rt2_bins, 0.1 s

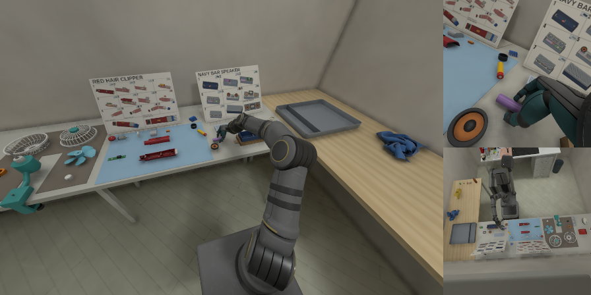R 624 -22 13, 0 42 -91, 100 1 0, 18, tips 12 18 104, 13 60 105, 5 36 63. Base. Head -16 44. Camera 19 136 549, 69 -20 -70, -27 -96 0

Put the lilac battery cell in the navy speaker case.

0 128 128 128 128 128 128 218 128 128 128 128 128 128 128 128 128 128 128 128 128 128
